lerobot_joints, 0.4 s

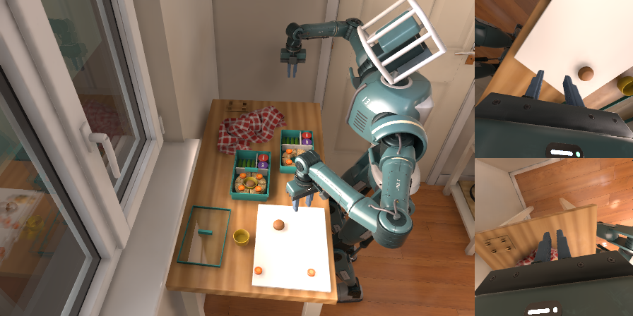R joints 120 84 -108 115 -82 100 -58, 359 -401 154, -1 0 -100, -100 1 1, 13. L joints 81 81 -80 131 -90 91 -10, 324 311 83, -1 -1 -100, 87 49 -1, 39. Torso joints 417. Base. Camera 438 1136 1099, 9 -71 -70, -100 -10 -3
{"right_j1.pos": 119.7, "right_j2.pos": 84.2, "right_j3.pos": -108.1, "right_j4.pos": 115.2, "right_j5.pos": -82.5, "right_j6.pos": 99.6, "right_j7.pos": -58.1, "right_grip.pos": 11, "left_j1.pos": 80.6, "left_j2.pos": 80.6, "left_j3.pos": -80.1, "left_j4.pos": 131.4, "left_j5.pos": -90.3, "left_j6.pos": 91.4, "left_j7.pos": -10.2, "left_grip.pos": 35, "t1.pos": 416.7, "forward.pos": 0.0, "left.pos": 0.0, "turn_left.pos": 0.0}

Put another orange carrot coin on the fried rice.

{"right_j1.pos": 119.9, "right_j2.pos": 84.1, "right_j3.pos": -108.0, "right_j4.pos": 115.1, "right_j5.pos": -82.4, "right_j6.pos": 99.8, "right_j7.pos": -58.1, "right_grip.pos": 11, "left_j1.pos": 78.9, "left_j2.pos": 97.5, "left_j3.pos": -79.6, "left_j4.pos": 122.5, "left_j5.pos": -88.5, "left_j6.pos": 89.3, "left_j7.pos": -35.8, "left_grip.pos": 35, "t1.pos": 415.1, "forward.pos": 0.0, "left.pos": 0.0, "turn_left.pos": 0.0}
